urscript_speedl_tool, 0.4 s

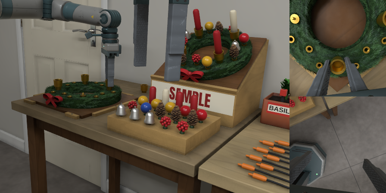R 21 90 537, 0 100 0, 39 0 -92, 128. L -136 282 1225, 0 100 0, -31 0 95, 35. Base. Camera 358, 1 26 96, 100 -4 0

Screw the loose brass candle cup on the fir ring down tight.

speedl(in_tool([0.000, 0.000, 0.000, 0.00, 0.00, 0.00]), a=5) # right
rq_move(0) # right
speedl(in_tool([0.000, -0.001, 0.000, 0.01, 0.00, 2.05]), a=5) # left
rq_move(206) # left
set_base([0.000, 0.000, 0.000])
